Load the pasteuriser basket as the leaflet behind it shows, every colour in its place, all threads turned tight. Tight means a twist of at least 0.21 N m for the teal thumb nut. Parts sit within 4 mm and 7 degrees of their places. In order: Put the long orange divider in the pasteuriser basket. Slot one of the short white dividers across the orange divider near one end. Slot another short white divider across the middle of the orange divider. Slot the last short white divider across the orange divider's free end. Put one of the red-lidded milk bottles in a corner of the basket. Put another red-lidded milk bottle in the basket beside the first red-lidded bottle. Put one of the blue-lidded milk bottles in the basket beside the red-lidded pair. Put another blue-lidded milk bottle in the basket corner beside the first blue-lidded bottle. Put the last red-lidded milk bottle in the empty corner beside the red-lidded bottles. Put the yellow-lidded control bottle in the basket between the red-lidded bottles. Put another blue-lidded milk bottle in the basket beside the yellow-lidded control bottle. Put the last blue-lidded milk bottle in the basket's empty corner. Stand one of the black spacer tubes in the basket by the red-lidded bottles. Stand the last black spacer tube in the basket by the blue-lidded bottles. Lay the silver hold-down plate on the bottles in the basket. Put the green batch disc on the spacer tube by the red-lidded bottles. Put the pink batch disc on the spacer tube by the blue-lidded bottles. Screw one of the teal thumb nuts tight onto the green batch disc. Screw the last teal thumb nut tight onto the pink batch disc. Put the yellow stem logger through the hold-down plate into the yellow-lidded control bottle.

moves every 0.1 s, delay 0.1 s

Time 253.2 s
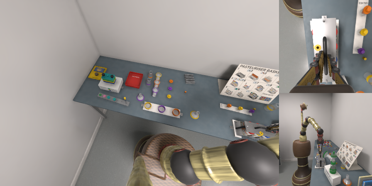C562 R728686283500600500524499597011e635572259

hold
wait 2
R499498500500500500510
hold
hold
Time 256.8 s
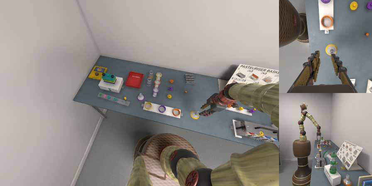C562 R612673313502600500524500597036e563533252

R443497515
R443497515
R443497515
R443497514
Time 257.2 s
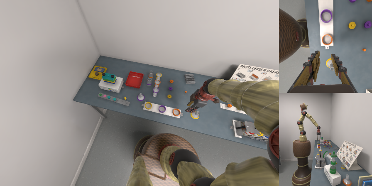C562 R588672319502600500524500597036e557532249

R442497515
R442496515
R443496515
R443497515
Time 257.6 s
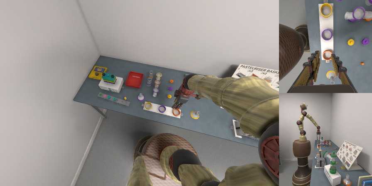C562 R565672325502600500524500597036e554532249

R443497515
R443497515
R443496516
R442496515
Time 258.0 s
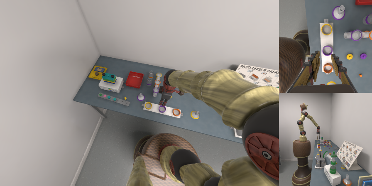C562 R541671331502600500524500597036e550532253

R442497515
R442497515
R442497516
R442496516
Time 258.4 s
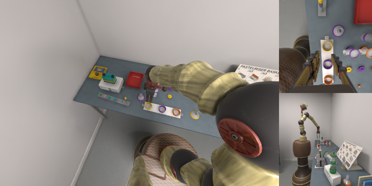C562 R515671338502600500524500597036e542534263

R442496515
R442496515
R443497515
R442497515
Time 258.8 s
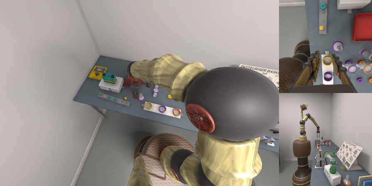C562 R495670343502600500525500597036e534537269

R442497516
R442497515
R442497515
R442497515
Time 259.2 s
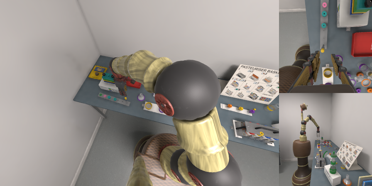C562 R472669349501600500524500597036e523542278

R442497515
R442497515
R443498515
R443499515
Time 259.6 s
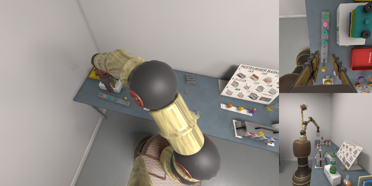C562 R448669355501600500524500597036e510550285

R443500515
R444507514
R447516513
R457530510
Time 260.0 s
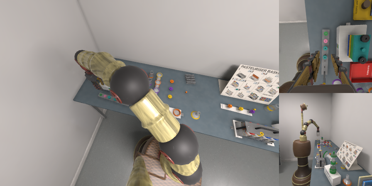C562 R425670361501600500524500597036e495562292

R467542508
R482552504
R492552502
R499534500
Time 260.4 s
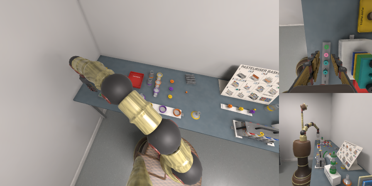C562 R411686364501600499524500597036e484579298

R501512499
hold
hold
R501499499
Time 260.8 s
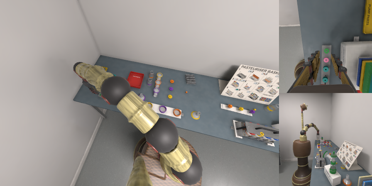C562 R410695365500600500524500597036e483583299

hold
R502499499
R503499499
hold
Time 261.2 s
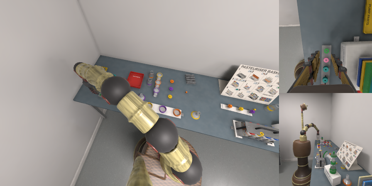C562 R410696365500600500524500597036e483583300

hold
hold
R500516499
R501533499
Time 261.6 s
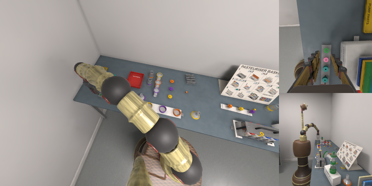C562 R410696365500600500524500597036e483583300

R502538498
R501525499
R501510498
hold
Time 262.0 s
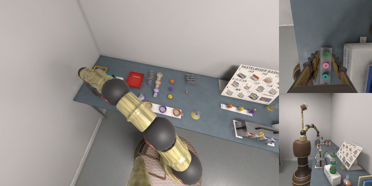C562 R411709365501600500524500597036e481590302

R501497498
hold
hold
hold
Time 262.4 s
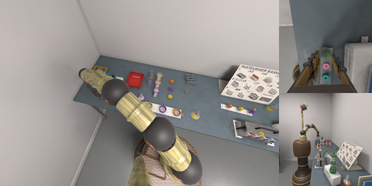C562 R410710365500600500524500597036e480590302

R501497498
hold
hold
hold
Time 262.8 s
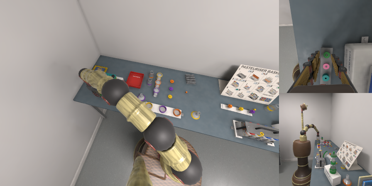C562 R411709365500600500524500597036e480590302

R501504501
R502509502500500500482
R502512502
R501509500
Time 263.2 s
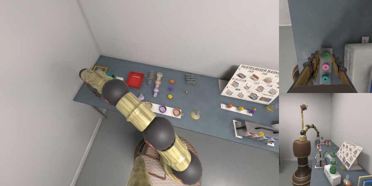C562 R411712365500600500524500597036e480592303

R501505499
hold
hold
hold
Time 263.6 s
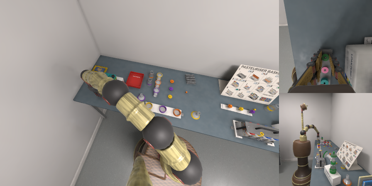C562 R411715366500600500524500597022e480594303

R501498498500499500495
hold
hold
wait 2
R501485499
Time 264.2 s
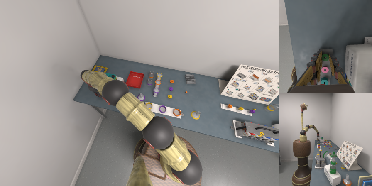C562 R411715366500600500524500597022e480594303

R501471499
R500454499
R501447498500501500500
R501441498
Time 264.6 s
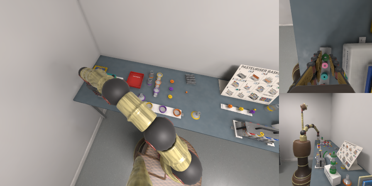C562 R411705366500600500524500597022e482588301

R503441498
R510443497500501500500
R519446494500503499500
R532454490500505499500
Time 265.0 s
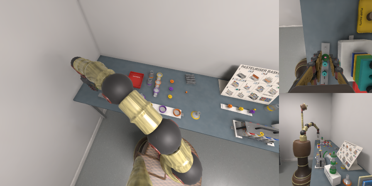C562 R412682365500600500525500597022e486576298

R543465487500506500500
R552480485499507500500
R555489484499508499500
R557497484499508499500
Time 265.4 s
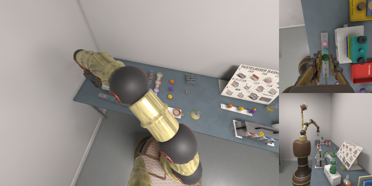C562 R428668361499600501532499595022e499559291

R556499484500508499500
R557499484500508499500
R557499484500508499500
R557499483499508499500
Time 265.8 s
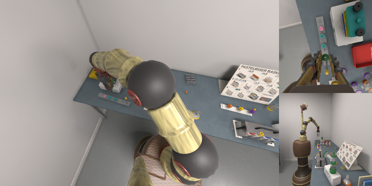C562 R450668355499600501543500590022e512548284

R556500484499508499500
R556500484500508499500
R556500484500508499500
R557500484500508499500
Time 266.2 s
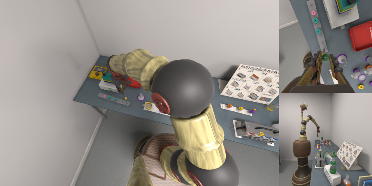C562 R473668350499600500553500585022e525541277

R556500484500508499500
R556500484500508499500
R556500484500508499500
R557500484500509499500
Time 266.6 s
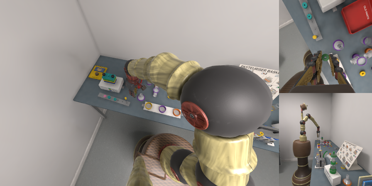C562 R495669344499600501562500578022e536536269

R557501484500509499500
R556500484500508499500
R556500484499508499500
R556500485500508499500
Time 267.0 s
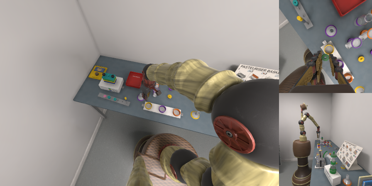C562 R518670338499600501571500570022e545534260

R556500485500508499500
R557500485500508498500
R557500484500508498500
R557501484500508498500
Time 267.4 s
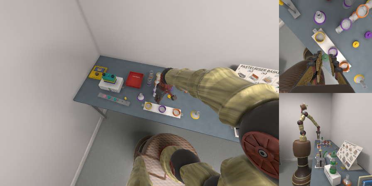C562 R541670332499600501579501561022e551532253

R557500485500508499500
R557500485499508499500
R557500485499508498500
R557500485500508498500
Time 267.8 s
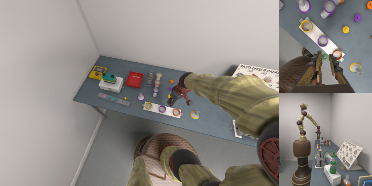C562 R566671325499600500586501551022e555532248

R557500485500508498500
R557500485500508499500
R557500485499508499500
R558500485499508498500
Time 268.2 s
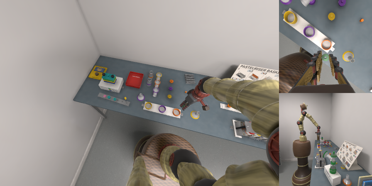C562 R586672320499600501591501542022e557532248

R558500485500508498500
R558500485500508498500
R558500485500508499500
R558500486499508499500
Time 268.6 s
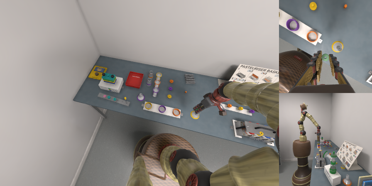C562 R609672314499600501595501531022e563533251

R557501486499508498500
R557501485499508498500
R557500484500508498500
R557500485500508499500
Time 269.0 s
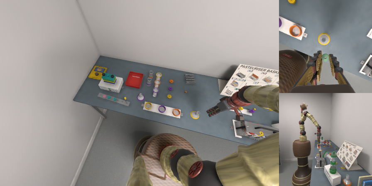C562 R632673308499600500598501520022e573535256

R557500485500508499500
R557500485499508499500
R557500485499509498500
R557500486500508498500
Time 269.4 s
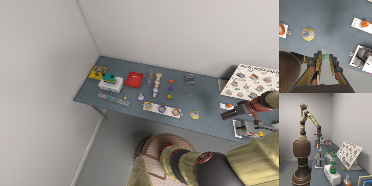C562 R654674302499600501600501509022e586539258

R556500486500508499500
R556500485500508499500
R557501485500508499500
R556502486500508499500
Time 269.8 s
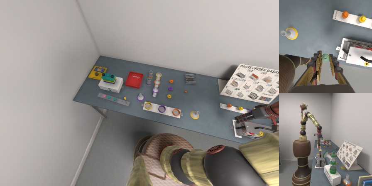C562 R677675296499600500600501497022e600544259

R553504487499508499500
R540515489499506498500
R526524492500504498500
R512520497
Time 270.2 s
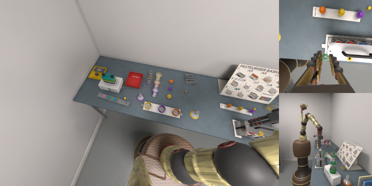C562 R698678291499600500599501486022e614553260

hold
hold
hold
hold
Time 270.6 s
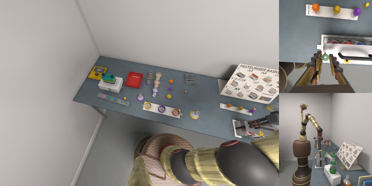C562 R701683290500600500599500485022e617556260

hold
R499499499
R498499500
hold
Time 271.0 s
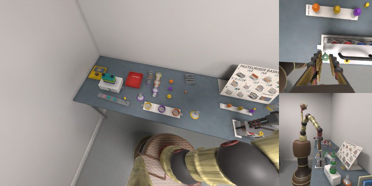C562 R701684290500600500599500485022e618556260

hold
hold
R499506499
R499512499
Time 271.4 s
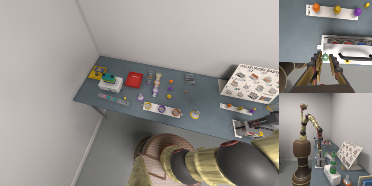C562 R701684290500600500599500485022e618556260

R498511499
hold
hold
hold
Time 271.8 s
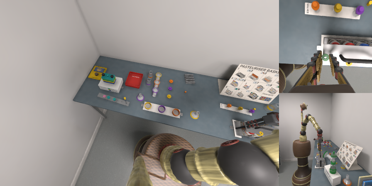C562 R701688290500600500599500485022e619558261

R499498499
hold
R499500499
R499501499
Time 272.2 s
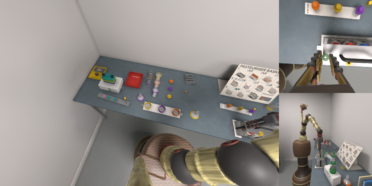C562 R701688290500600500599500485022e619558261

R499502499
R499503500
R498503500
R498504499
